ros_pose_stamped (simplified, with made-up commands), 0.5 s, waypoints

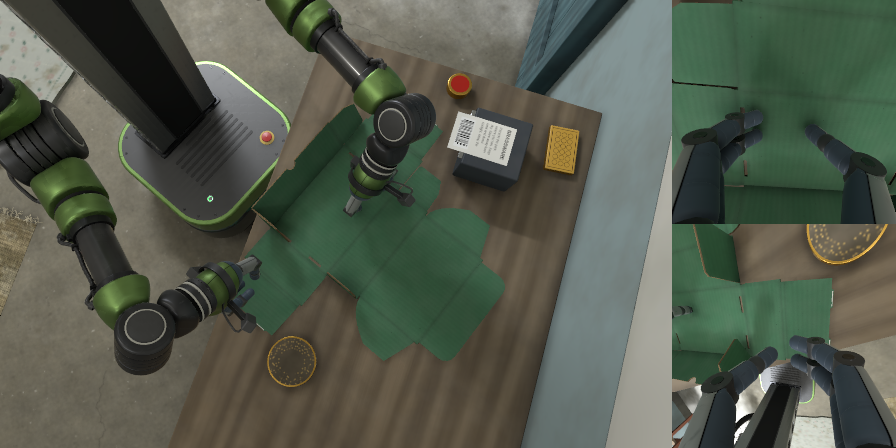R 548 -215 91, 8 28 -96, 4 -96 -28, 13, tips 0 -16 146, 12 15 147, -12 14 147. L 597 58 20, 1 0 -100, 0 -100 0, 46, tips 0 32 145, 12 -31 147, -12 -31 146. Base. Camera 717 -168 929, -14 15 -98, 76 65 -1
right_pose: {position: {x: 0.5482, y: -0.2150, z: 0.0914}, orientation: {x: -0.989, y: -0.013, z: -0.040, w: 0.142}}
right_gripper: {position: 0.0129}
right_thumb: {thumb_x: 0.0000, thumb_y: -0.0156, thumb_z: 0.1457}
right_index: {index_x: 0.0115, index_y: 0.0145, index_z: 0.1468}
right_middle: {middle_x: -0.0115, middle_y: 0.0142, middle_z: 0.1470}
left_pose: {position: {x: 0.5970, y: 0.0584, z: 0.0195}, orientation: {x: -1.000, y: 0.001, z: -0.005, w: 0.000}}
left_gripper: {position: 0.0461}
left_thumb: {thumb_x: 0.0000, thumb_y: 0.0322, thumb_z: 0.1455}
left_index: {index_x: 0.0115, index_y: -0.0310, index_z: 0.1465}
left_middle: {middle_x: -0.0115, middle_y: -0.0311, middle_z: 0.1464}
base: {forward: 0.0000, left: 0.0000, turn_left: 0.000}

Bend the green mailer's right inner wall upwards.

right_pose: {position: {x: 0.5632, y: -0.2688, z: 0.0239}, orientation: {x: -0.990, y: -0.069, z: -0.005, w: 0.120}}
right_gripper: {position: 0.0131}
right_thumb: {thumb_x: 0.0000, thumb_y: -0.0163, thumb_z: 0.1450}
right_index: {index_x: 0.0115, index_y: 0.0145, index_z: 0.1462}
right_middle: {middle_x: -0.0115, middle_y: 0.0143, middle_z: 0.1473}
left_pose: {position: {x: 0.5928, y: 0.0590, z: 0.0070}, orientation: {x: -1.000, y: 0.001, z: -0.001, w: 0.000}}
left_gripper: {position: 0.0502}
left_thumb: {thumb_x: 0.0000, thumb_y: 0.0349, thumb_z: 0.1464}
left_index: {index_x: 0.0115, index_y: -0.0320, index_z: 0.1469}
left_middle: {middle_x: -0.0115, middle_y: -0.0340, middle_z: 0.1483}
base: {forward: 0.0000, left: 0.0001, turn_left: 0.000}
